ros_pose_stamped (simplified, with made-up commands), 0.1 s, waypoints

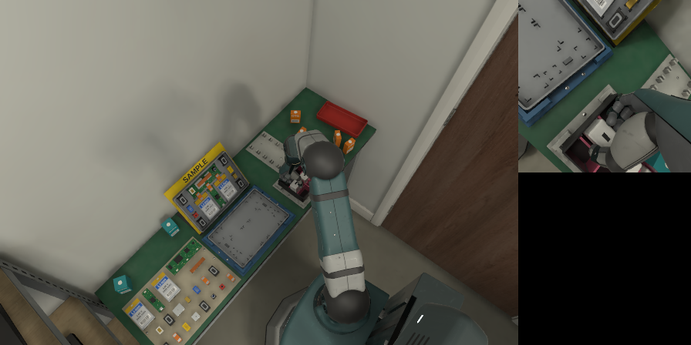R 395 -344 861, -58 1 -81, 81 -5 -58, 21, tips 15 33 122, 23 66 96, 5 72 102. Base. Camera 95 240 2134, 31 -38 -87, -82 -57 -5
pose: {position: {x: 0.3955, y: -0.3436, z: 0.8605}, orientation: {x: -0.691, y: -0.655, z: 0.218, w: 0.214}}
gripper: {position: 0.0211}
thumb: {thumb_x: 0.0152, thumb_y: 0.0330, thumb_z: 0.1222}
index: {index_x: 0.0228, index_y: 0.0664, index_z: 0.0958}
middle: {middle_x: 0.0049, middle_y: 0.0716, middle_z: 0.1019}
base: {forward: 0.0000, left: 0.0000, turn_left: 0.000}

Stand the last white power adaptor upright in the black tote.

pose: {position: {x: 0.3946, y: -0.3428, z: 0.8598}, orientation: {x: -0.693, y: -0.652, z: 0.220, w: 0.217}}
gripper: {position: 0.0065}
thumb: {thumb_x: 0.0158, thumb_y: 0.0387, thumb_z: 0.1201}
index: {index_x: 0.0228, index_y: 0.0648, index_z: 0.0958}
middle: {middle_x: 0.0049, middle_y: 0.0698, middle_z: 0.1018}
